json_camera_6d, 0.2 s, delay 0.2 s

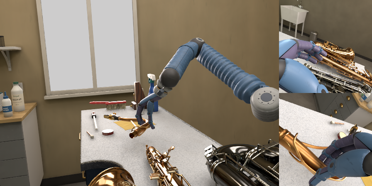R 39 145 1090, 2 100 8, -89 -2 46, 31, tips 14 20 145, 22 65 143, 6 65 143, -10 73 138. L 526 -40 514, -66 43 62, 64 -11 76, 116, tips 15 27 139, 23 -111 142, 6 -111 142, -11 -111 137. Camera 415, -5 -99 -16
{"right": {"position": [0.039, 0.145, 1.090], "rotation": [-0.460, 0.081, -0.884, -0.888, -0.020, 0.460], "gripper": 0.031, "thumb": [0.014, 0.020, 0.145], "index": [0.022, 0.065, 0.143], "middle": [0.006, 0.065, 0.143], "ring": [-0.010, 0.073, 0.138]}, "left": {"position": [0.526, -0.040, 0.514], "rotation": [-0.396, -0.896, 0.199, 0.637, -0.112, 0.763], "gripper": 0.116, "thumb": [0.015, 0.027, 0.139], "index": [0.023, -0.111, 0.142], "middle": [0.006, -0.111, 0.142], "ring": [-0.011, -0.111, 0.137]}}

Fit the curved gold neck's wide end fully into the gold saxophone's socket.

{"right": {"position": [0.036, 0.161, 1.108], "rotation": [-0.168, 0.106, -0.980, -0.985, 0.006, 0.170], "gripper": 0.016, "thumb": [0.015, 0.055, 0.142], "index": [0.020, 0.040, 0.133], "middle": [0.006, 0.050, 0.136], "ring": [-0.010, 0.066, 0.136]}, "left": {"position": [0.526, -0.040, 0.514], "rotation": [-0.395, -0.897, 0.199, 0.636, -0.111, 0.763], "gripper": 0.116, "thumb": [0.015, 0.027, 0.139], "index": [0.023, -0.111, 0.142], "middle": [0.006, -0.111, 0.142], "ring": [-0.011, -0.111, 0.137]}}
